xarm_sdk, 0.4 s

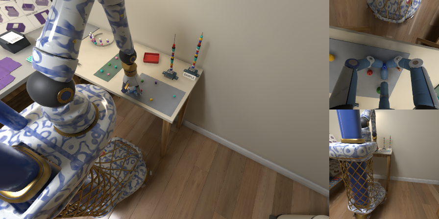R 372 -23 783, 0 0 -100, 33 95 0, 10, tips 0 -12 133, 11 7 133, -11 7 133. Base. Camera -58 -402 1479, 50 21 -84, 47 -88 6
arm.set_servo_cartesian([372.2, -22.6, 782.6, -179.9, 0.1, 161.0])
arm.set_gripper_position(59)
arm.move_thumb(0.0, -12.3, 132.9)
arm.move_index(11.2, 6.5, 132.8)
arm.move_middle(-11.4, 7.2, 132.9)
base.move(0.0, 0.0, 0.0)

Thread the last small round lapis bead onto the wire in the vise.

arm.set_servo_cartesian([372.1, -22.6, 780.1, -179.9, 0.1, 161.0])
arm.set_gripper_position(0)
arm.move_thumb(0.0, -11.1, 131.0)
arm.move_index(8.2, 4.9, 130.1)
arm.move_middle(-8.4, 4.6, 130.2)
base.move(0.0, 0.2, 0.0)
